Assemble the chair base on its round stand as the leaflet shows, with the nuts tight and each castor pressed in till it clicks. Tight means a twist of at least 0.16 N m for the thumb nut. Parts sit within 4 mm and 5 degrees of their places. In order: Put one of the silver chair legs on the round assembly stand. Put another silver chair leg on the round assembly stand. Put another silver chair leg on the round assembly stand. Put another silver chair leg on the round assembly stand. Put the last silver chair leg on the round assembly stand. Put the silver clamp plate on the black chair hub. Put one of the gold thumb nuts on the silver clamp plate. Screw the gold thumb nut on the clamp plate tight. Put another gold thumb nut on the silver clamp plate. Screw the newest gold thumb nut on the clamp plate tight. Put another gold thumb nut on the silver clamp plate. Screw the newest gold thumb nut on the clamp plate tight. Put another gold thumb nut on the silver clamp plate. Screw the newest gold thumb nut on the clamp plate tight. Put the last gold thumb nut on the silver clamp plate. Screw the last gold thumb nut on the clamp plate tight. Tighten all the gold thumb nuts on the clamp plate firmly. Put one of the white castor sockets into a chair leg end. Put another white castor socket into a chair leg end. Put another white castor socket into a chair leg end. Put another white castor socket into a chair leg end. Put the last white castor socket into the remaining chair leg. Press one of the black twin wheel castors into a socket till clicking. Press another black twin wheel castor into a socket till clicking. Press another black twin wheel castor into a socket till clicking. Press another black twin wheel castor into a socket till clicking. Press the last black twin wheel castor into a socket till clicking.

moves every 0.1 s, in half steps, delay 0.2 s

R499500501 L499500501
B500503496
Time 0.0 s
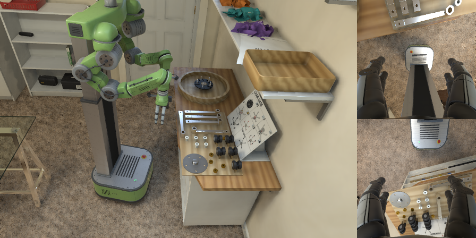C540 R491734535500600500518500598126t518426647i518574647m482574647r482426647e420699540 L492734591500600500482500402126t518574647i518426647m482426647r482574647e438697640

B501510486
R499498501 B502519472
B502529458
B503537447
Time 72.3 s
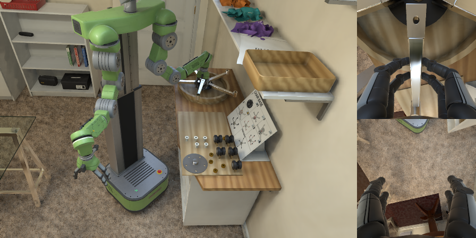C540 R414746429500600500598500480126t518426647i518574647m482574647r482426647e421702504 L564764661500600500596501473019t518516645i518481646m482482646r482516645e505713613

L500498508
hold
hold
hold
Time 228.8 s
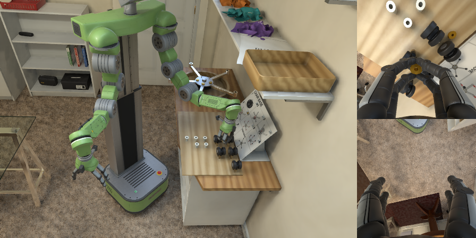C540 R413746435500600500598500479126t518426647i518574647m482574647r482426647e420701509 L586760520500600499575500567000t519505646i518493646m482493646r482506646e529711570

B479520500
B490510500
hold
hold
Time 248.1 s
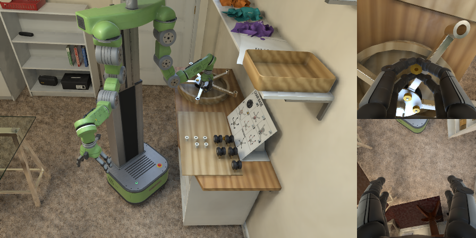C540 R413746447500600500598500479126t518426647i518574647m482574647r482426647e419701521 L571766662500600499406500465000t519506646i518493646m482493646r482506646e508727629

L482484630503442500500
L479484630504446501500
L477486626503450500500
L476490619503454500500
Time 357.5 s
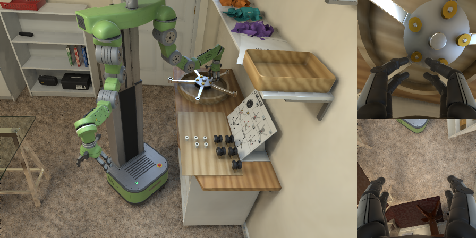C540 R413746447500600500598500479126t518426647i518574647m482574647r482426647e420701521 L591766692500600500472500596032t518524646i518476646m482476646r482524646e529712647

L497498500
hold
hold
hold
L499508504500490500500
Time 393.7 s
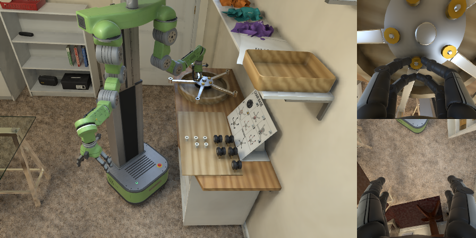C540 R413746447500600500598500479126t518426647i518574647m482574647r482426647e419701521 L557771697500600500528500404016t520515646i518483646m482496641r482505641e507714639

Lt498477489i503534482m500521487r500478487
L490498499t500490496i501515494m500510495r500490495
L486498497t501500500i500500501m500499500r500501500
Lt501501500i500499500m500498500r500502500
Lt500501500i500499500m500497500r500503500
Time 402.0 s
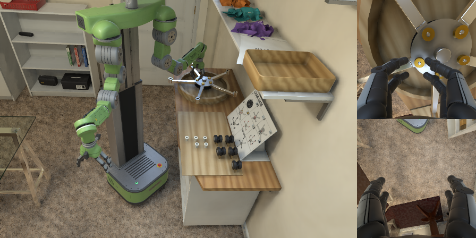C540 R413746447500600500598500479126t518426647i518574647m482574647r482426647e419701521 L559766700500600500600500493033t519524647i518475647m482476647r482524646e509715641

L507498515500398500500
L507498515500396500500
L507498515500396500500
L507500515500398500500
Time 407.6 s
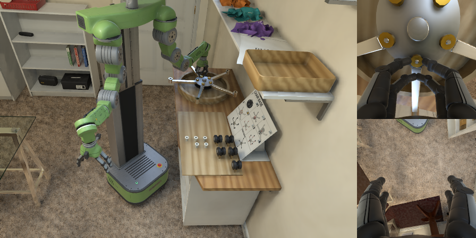C540 R413746447500600500598500479126t518426647i518574647m482574647r482426647e419701521 L568771717500600501404500471018t519517646i518483646m482495641r482505641e520714656

L501494501499534499500
L501494501500532500500
L501494501500520500500
hold
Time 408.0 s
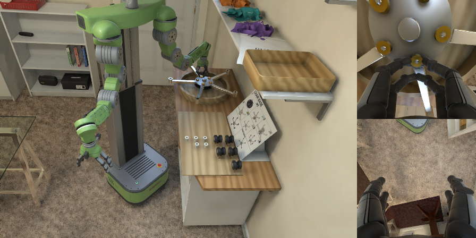C540 R413746447500600500598500479126t518426647i518574647m482574647r482426647e419701521 L569771717500600500400500494018t519517646i518483646m482495641r482505641e521714657

hold
Lt499477490i500532483m500520489r500480489
Lt500492497i500512496m500507497r500493497
Lt500501500i500499500m500499500r500501500
L497496500t500501500
Lt499501500i500498500m500499500r500501500
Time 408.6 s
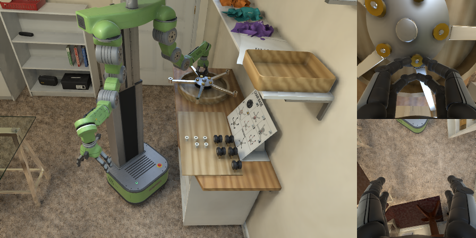C540 R413746447500600500598500479126t518426647i518574647m482574647r482426647e419701521 L569771717500600500400500496020t520518646i518482647m482495642r482506642e521713657

L496498499500500500500t500501500i500498500m500498500r500501500
Lt500505499i500495499m500492501r500507501
L499500499t499506500m500488503r500512503
Lt499503500i500497500m500487504r500513503
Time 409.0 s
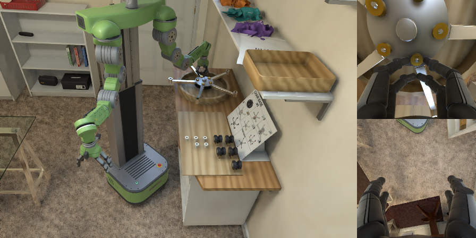C540 R413746447500600500598500479126t518426647i518574647m482574647r482426647e420701521 L569771718501600501400501497026t520521647i518479647m482492642r482508642e521713657

L499500499m500490503r500510503
Lm500493502r500506502
Lr500504501
hold
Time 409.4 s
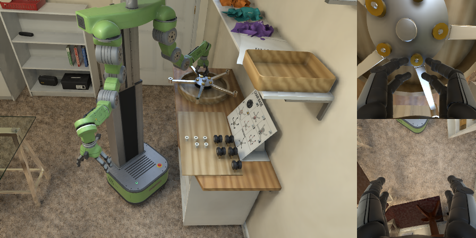C540 R413746447500600500598500479126t518426647i518574647m482574647r482426647e420701521 L569771717500600500400500497033t519525646i518475647m482479646r482521646e521713657

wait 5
L499500499
hold
L499500499
hold
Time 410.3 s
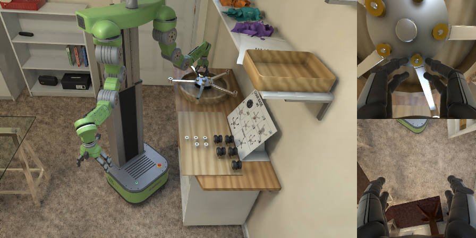C540 R413746447500600500598500479126t518426647i518574647m482574647r482426647e419701521 L569771717500600500400500497033t519525646i518475647m482476646r482524646e521713657

hold
L497476500t500502500i500498500m500497500r500502500
L501454493500502500500
L517456463500514500500
L533472426499528501500r500501500
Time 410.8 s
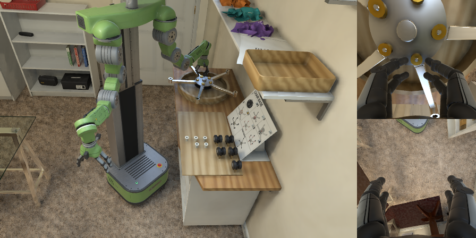C540 R413746447500600500598500479126t518426647i518574647m482574647r482426647e420701521 L570766717501600501400501497036t519526646i518474647m482474646r482525646e521713657

L543486402499536501500
L548496391500540500500
L548500385500544500500
L544500384499544501500
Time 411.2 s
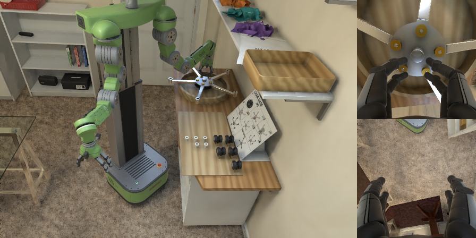C540 R413746447500600500598500479126t518426647i518574647m482574647r482426647e420701521 L578763698500600501403500522037t519527646i518474647m482473646r482526646e522716647

L538500384497544500500
L534500382497546500500
L527498381497546500500
L521498381497546500500
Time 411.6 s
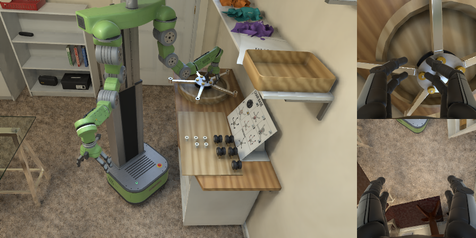C540 R413746447500600500598500479126t518426647i518574647m482574647r482426647e420701521 L588763672500600501416499554037t519527646i518474647m482473646r482526646e522719636

L517498380499546499500
L513500378499548499500
L507500378499550501500
L501500378499550501500
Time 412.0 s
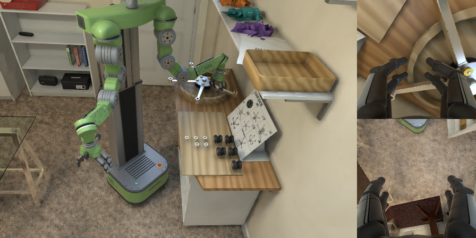C540 R413746447500600500598500479126t518426647i518574647m482574647r482426647e420701521 L592763645500600501440500580037t519527646i518474647m482473646r482526646e520721626

L496500378497550500500
L490500378497550500500
L486498380499550499500
L480500380497550500500
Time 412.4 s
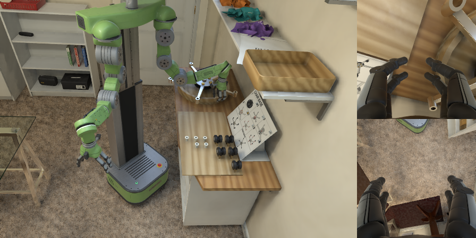C540 R413746447500600500598500479126t518426647i518574647m482574647r482426647e420701522 L592763618500600501474499597037t519527646i518474647m482473646r482526646e518721618

L477498380497552500500
L473498382497552500500
L466500383499552501500
L460500386499552501500
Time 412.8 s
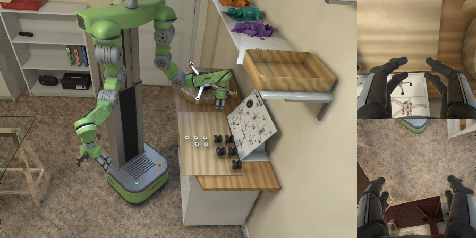C540 R413746447500600500598500479126t518426647i518574647m482574647r482426647e419701522 L586763588500600501518499598037t519527646i518474647m482473646r482526646e515721611

L456500387497550500500
L452498389497550500500
L448498390497550500500
L445500393499550501500
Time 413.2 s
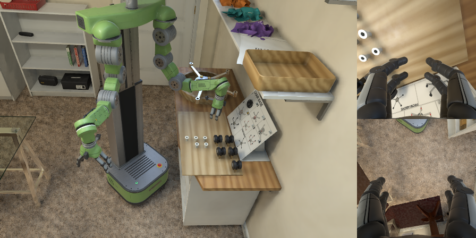C540 R413746447500600500598500479126t518426647i518574647m482574647r482426647e419701522 L578763566500600501550499587037t519527646i518474647m482473646r482526646e514721604

L439500396499550501500
L434500399497548500500
L431500402497546500500
L432506409499544501500
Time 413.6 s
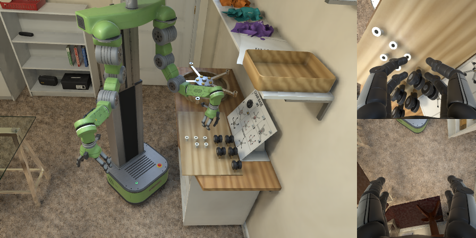C540 R413746447500600500598500479126t518426647i518574647m482574647r482426647e419701522 L565763542500600501578499562037t519527646i518474647m482473646r482526646e512719595

L440522422499538501500
L451540438497532500500
L471546464497520500500
L490544487
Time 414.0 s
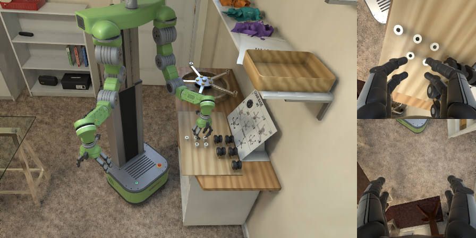C540 R412746447500600500598500479126t518426647i518574647m482574647r482426647e419701522 L550770523500600501594499534037t519527646i518474647m482473646r482526646e509719588

L499530499
L501512504497500500500
L501500504
hold
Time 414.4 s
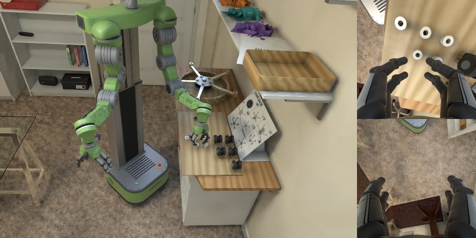C540 R413746447500600500598500479126t518426647i518574647m482574647r482426647e419701522 L550775522500600501594499533037t519527646i518474647m482473646r482526646e509720587

hold
hold
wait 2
L503500506
hold
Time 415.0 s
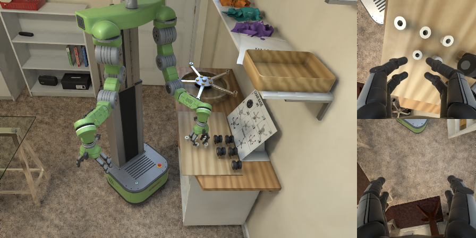C540 R413746447500600500598500479126t518426647i518574647m482574647r482426647e419701522 L550775522500600500594500533037t519527646i518474647m482473646r482526646e509720587

hold
hold
L501522504
L503546506499500501500
L504546504
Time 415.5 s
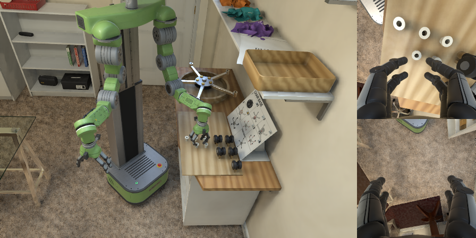C540 R413746447500600500598500479126t518426647i518574647m482574647r482426647e419701522 L550775523501600500594499533037t519527646i518474647m482473646r482526646e509720588

L501534504
L500518503
hold
hold
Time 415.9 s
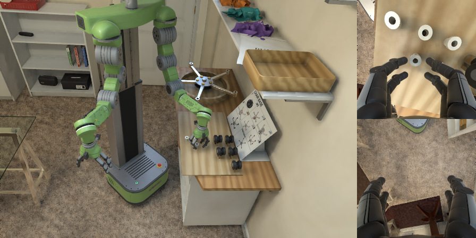C540 R413746447500600500598500479126t518426647i518574647m482574647r482426647e419701522 L551785523499600500594500533037t519527646i518474647m482473646r482526646e509721588

hold
L500500503
hold
hold
hold
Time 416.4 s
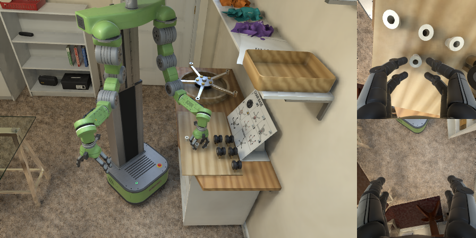C540 R413746447500600500598500479126t518426647i518574647m482574647r482426647e419701522 L551785523500600500594500533037t519527646i518474647m482473646r482526646e509721588

L499498501
L497498500
L499500499
hold
hold
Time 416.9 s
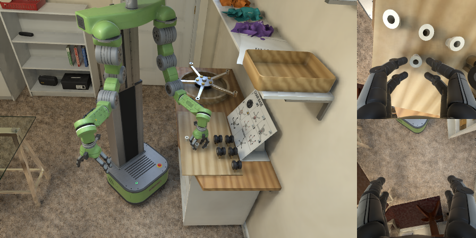C540 R413746447500600500598500479126t518426647i518574647m482574647r482426647e419701522 L551785523500600500594500533037t519527646i518474647m482473646r482526646e509721588

hold
Lt500495500i500506500m500505500r500495500
Lt500489500i500511500m500511500r500489500
Lt500488500i500512500m500511500r500488500
Lt500492500i500507500r500492500
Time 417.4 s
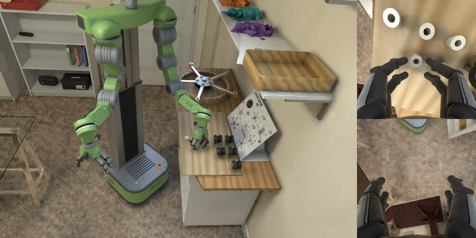C540 R413746447500600500598500479126t518426647i518574647m482574647r482426647e419701522 L551785523500600500594500533028t519522646i518478647m482477646r482522647e509721588

Lt500496498i500509497m500507498r500493498
Lt500489494i500520491m500515493r500486493
Lt500482491i500529485m500523488r500477488
L500498503i500527487m500518490r500482490
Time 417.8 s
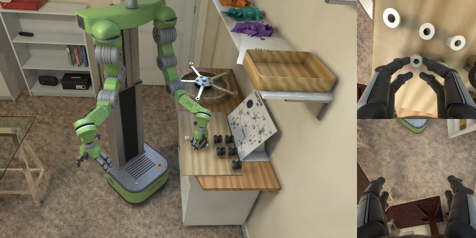C540 R413746447500600500598500479126t518426647i518574647m482574647r482426647e419701522 L551785523500600500594500533019t519518646i518482647m482489644r482511644e509721588

Lt500480492i500528487m500514493r500485493
Lr500486493
hold
hold
L499496501
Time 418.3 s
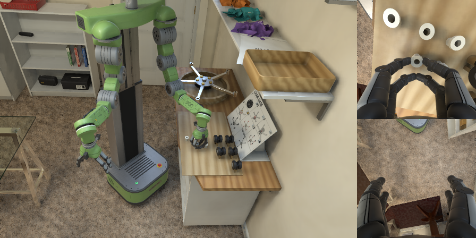C540 R413746447500600500598500479126t518426647i518574647m482574647r482426647e419701522 L551785523500600500594500533018t519517646i518483646m482494642r482505642e509721588

L499492501501500499500
L500486503
L500480503
L500464503
L501448501
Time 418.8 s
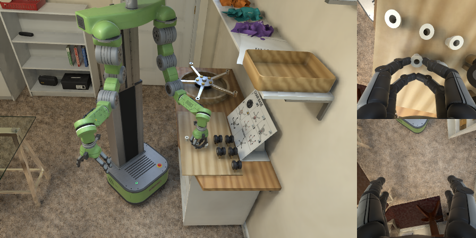C540 R413746447500600500598500479126t518426647i518574647m482574647r482426647e419701522 L551783523500600500594499533018t519517646i518483646m482494642r482505642e509721588

L500442503
L499446501
L499466501
hold
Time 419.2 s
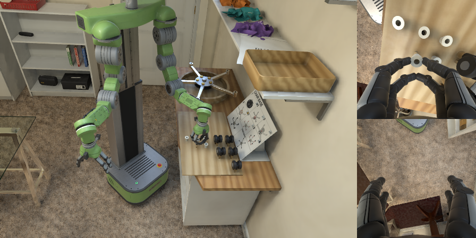C540 R413746447500600500598500479126t518426647i518574647m482574647r482426647e419701522 L551772523501600500594499533018t519517646i518483646m482494642r482505642e509719587

hold
hold
B498501499
L500498503 B494505497
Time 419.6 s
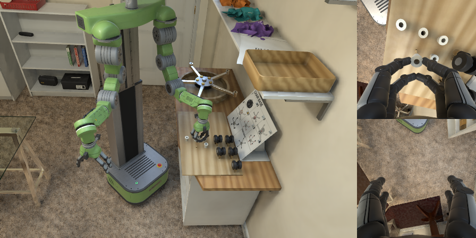C540 R413746447500600500598500479126t518426647i518574647m482574647r482426647e419701522 L550769523500600500594499533018t519517646i518483646m482494642r482505642e509719587

B487511494
B479516490
B473521487
B467526484
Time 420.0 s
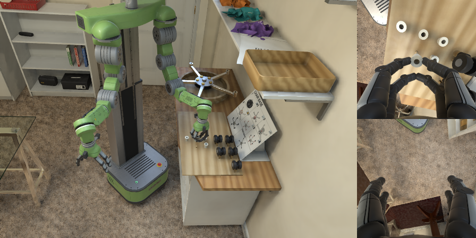C540 R410747451500600501597500478126t518426647i518574647m482574647r482426647e417701529 L549770525500600501595499532018t519517646i518483646m482494642r482505642e508719593

B461531482
B457535479
B453538477
B450540476
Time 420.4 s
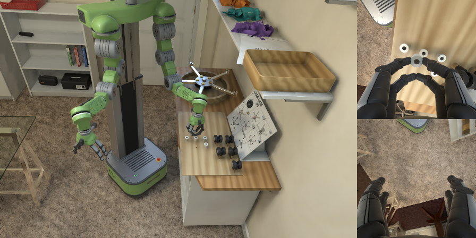C540 R400746473500600500596500473126t518426647i518574647m482574647r482426647e411701551 L542769540500600500596499527018t519517646i518483646m482494642r482505642e505719610

B448542475
B447543474
B446543474
B446543474
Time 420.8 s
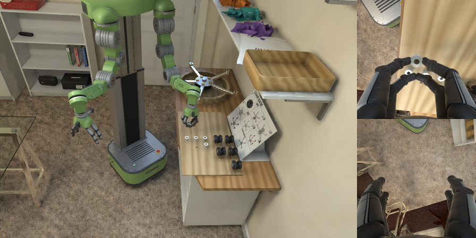C540 R386746509500600500594500465126t518426647i518574647m482574647r482426647e404701582 L534769564501600500598499519018t519517646i518483646m482494642r482505642e503719633

B448542475
B450540476
B454537478
B458534479
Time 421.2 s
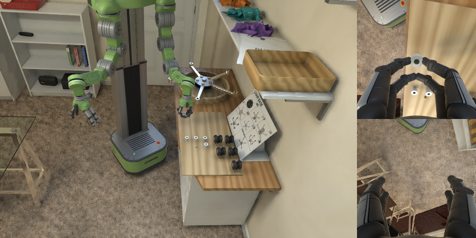C540 R377746539500600500591500458126t518426647i518574647m482574647r482426647e399701614 L528769583501600500599499512018t519517646i518483646m482494642r482505642e502719657

B462530482
B468526484
B474521487
B480515490
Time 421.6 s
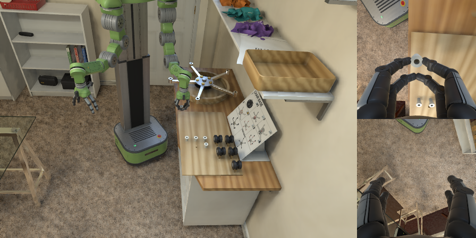C540 R371746566500600500588500453126t518426647i518574647m482574647r482426647e398701638 L524769601500600500600500506018t519517646i518483646m482494642r482505642e502719675

B487510494
B494505498
hold
hold
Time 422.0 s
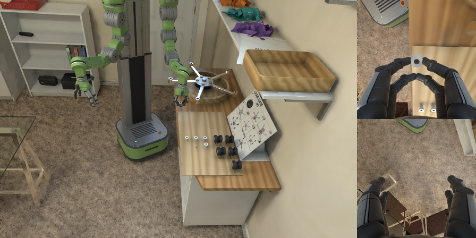C540 R369746578500600500587500451126t518426647i518574647m482574647r482426647e398701646 L523769609501600500600499503018t519517646i518483646m482494642r482505642e503719682

hold
hold
hold
hold
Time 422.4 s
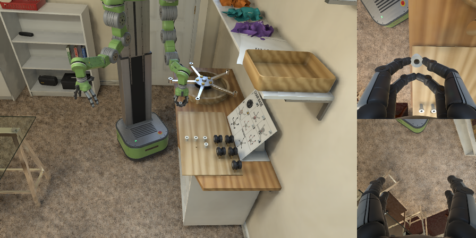C540 R369747576500600501587500451126t518426647i518574647m482574647r482426647e398701646 L523770608501600501600499503018t519517646i518483646m482494642r482505642e503719682

hold
hold
hold
L504476507
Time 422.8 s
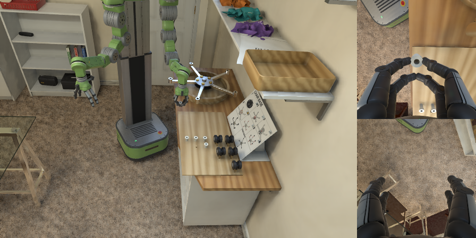C540 R369746577500600500587500451126t518426647i518574647m482574647r482426647e398701646 L523769609501600500600499503018t519517646i518483646m482494642r482505642e503719682

L514452520499498501500
L539452549499496501500
L563464578500494500500
L577478595501494501500
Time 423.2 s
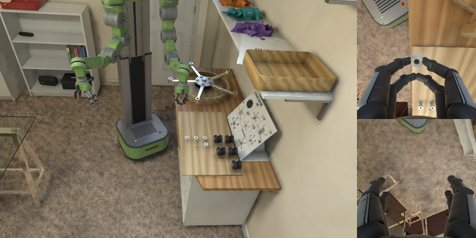C540 R369747577500600501587500451126t518426647i518574647m482574647r482426647e398701646 L525763611500600499600500504018t519517646i518483646m482494642r482505642e504718685

L582490599503492500500
L583498598501492499500
L583498598501492499500
L583498601503490500500
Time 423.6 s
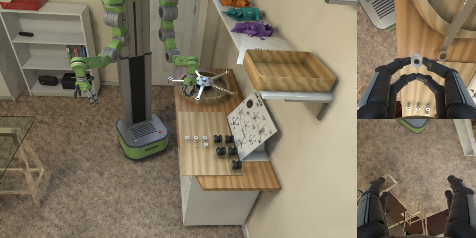C540 R369746577500600500587500451126t518426647i518574647m482574647r482426647e398701646 L541759631500600499600500510018t519517646i518483646m482494642r482505642e506719697

L583498601503490500500
L583498598501490499500
L586498598501490499500
L589496595501490499500t500480491i500527488
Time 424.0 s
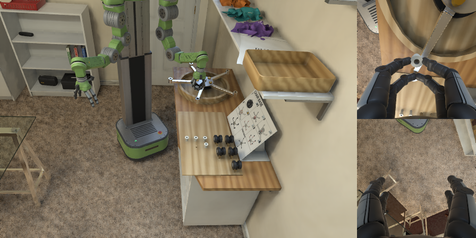C540 R369746577500600500587500451126t518426647i518574647m482574647r482426647e398701646 L559759652499600499599501516018t519517646i518483646m482494642r482505642e508719705

L590498594501490499500
L590498594501492499500
L590496594503492497500
L590496594503492497500
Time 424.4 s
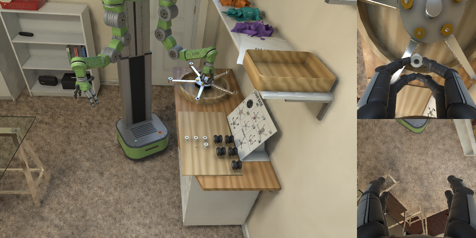C540 R369746577500600500587500451126t518426647i518574647m482574647r482426647e398701646 L578758672499600499597501524018t519517646i518483646m482494642r482505642e515717707

L589496595501492499500
L587496597501492499500
L586496598501492499500
L582498599501494499500
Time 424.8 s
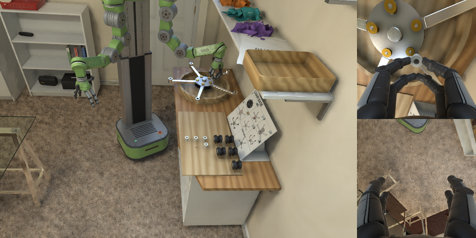C540 R369746577500600500587500451126t518426647i518574647m482574647r482426647e398701646 L598758692499600499596501529018t519516646i518483646m482494642r482505642e527714710

L579496602501494499500
L576496605503494497500
L573496605501494496500
L569498601500494497500
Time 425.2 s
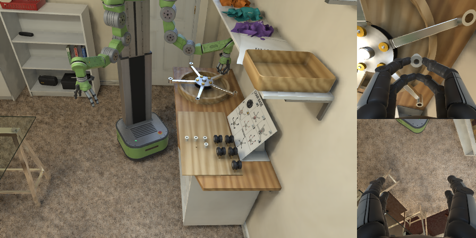C540 R369746577500600500587500451126t518426647i518574647m482574647r482426647e398701646 L615757713499600499594502534018t519516646i518483646m482494642r482505642e542708717

L565502594501494499500
L546514570
L527522544501496496500
L512516520
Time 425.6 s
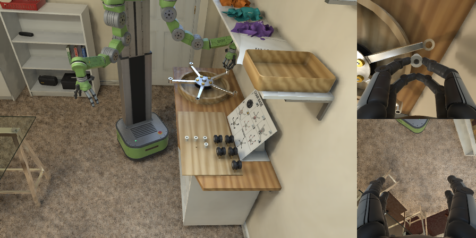C540 R369746577500600500587500451126t518426647i518574647m482574647r482426647e398701646 L631759735498600500593502538018t519516646i518483646m482494642r482505642e555699725

L503504506
hold
hold
hold
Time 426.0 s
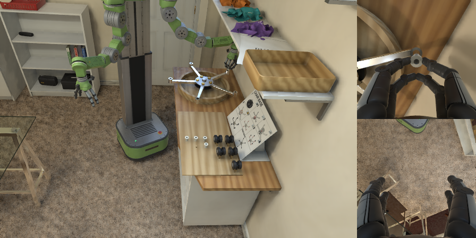C540 R369746577500600500587500451126t518426647i518574647m482574647r482426647e398701646 L633762737500600500592500539018t519516646i518483646m482494642r482505642e556698727

hold
hold
L496498501
hold
hold
